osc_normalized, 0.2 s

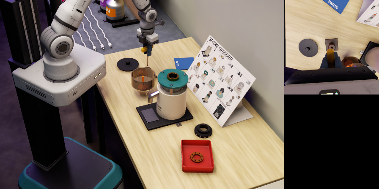R 237 429 157, 1 1 -100, 97 -23 0, 16. Base. Camera 1201 -1017 1343, -43 63 -64, 82 57 0

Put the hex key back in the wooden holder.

[0.000, -0.010, -0.050, 0.000, 0.000, 0.000, 1.00, 0.000, 0.000, 0.000]
